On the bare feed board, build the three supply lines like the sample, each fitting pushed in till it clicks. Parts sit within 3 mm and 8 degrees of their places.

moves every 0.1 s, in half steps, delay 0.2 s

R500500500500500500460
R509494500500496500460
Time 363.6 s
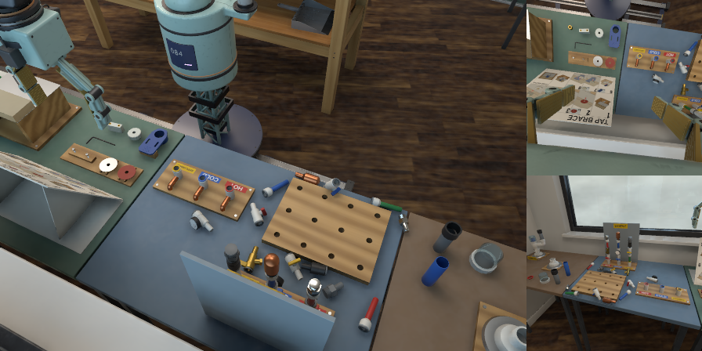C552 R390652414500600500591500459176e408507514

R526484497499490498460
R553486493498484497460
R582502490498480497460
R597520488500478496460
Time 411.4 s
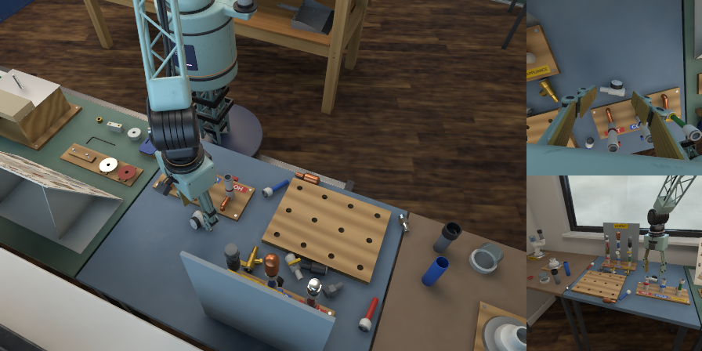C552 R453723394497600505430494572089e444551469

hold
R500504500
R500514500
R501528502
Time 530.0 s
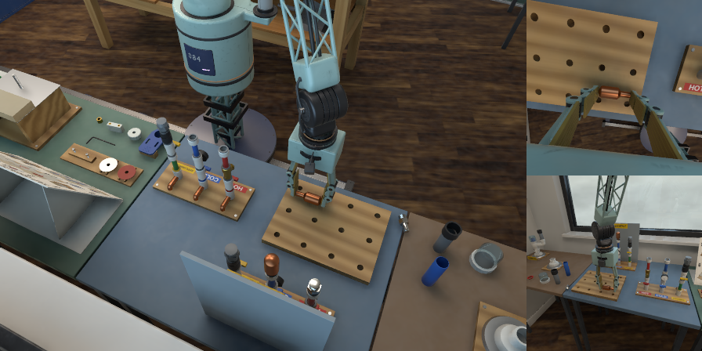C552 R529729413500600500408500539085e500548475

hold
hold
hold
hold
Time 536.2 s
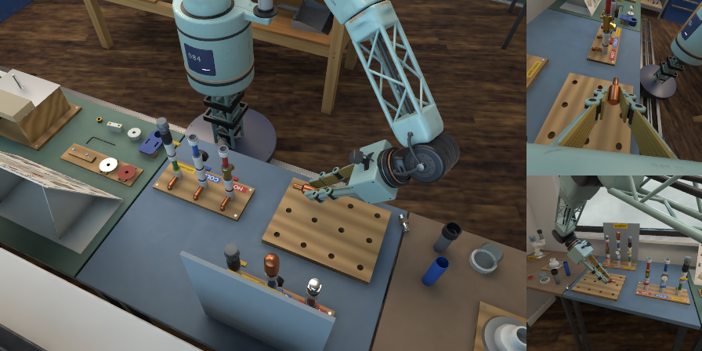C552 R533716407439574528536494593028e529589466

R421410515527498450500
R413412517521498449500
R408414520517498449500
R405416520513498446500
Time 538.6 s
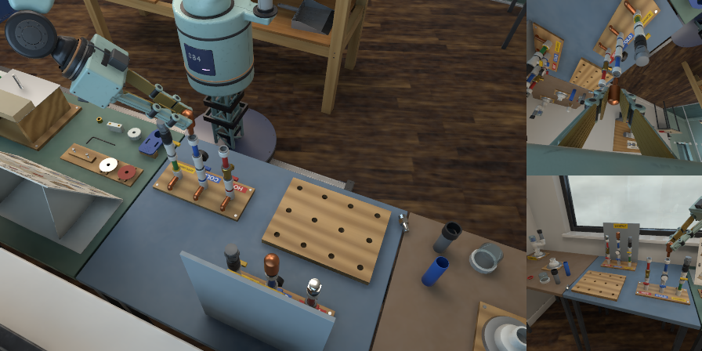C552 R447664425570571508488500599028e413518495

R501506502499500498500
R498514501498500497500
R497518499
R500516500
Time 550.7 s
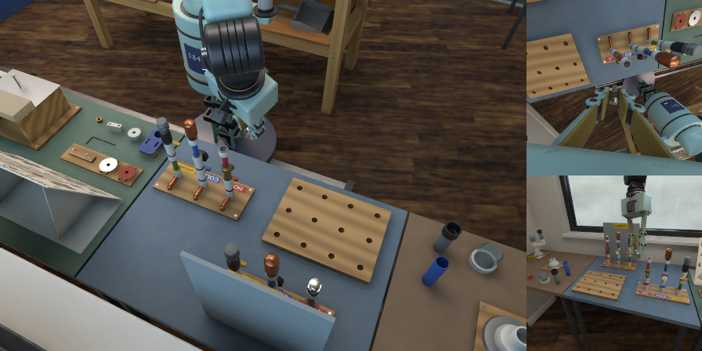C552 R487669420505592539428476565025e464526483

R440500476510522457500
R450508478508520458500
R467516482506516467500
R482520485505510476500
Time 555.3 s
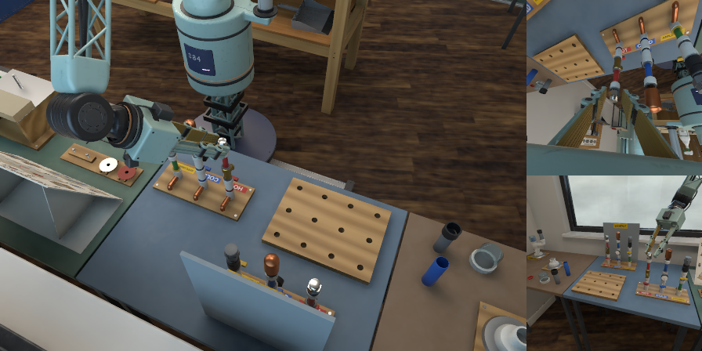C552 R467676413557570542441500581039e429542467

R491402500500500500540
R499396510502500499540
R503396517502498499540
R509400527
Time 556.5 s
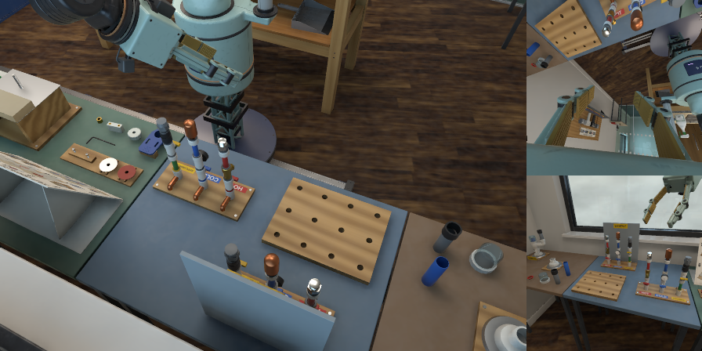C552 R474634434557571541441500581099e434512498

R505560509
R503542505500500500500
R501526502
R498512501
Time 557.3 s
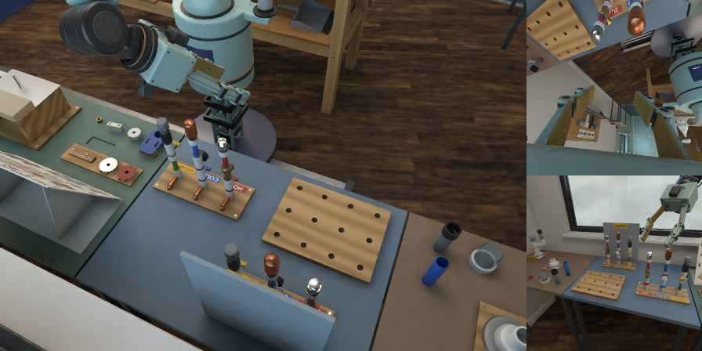C552 R476651438558570542441500580099e435516493

hold
hold
hold
hold
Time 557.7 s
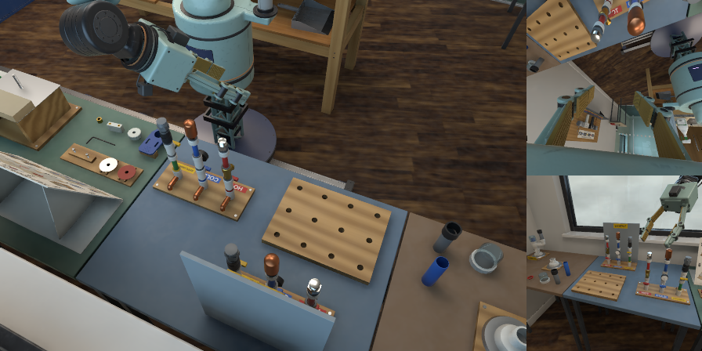C552 R476651438557570542441500580099e435516493

hold
hold
hold
hold
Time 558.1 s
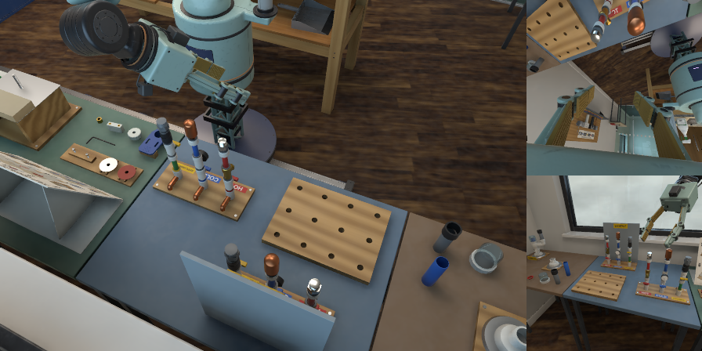C552 R476651438557570542441500580099e435516493

done
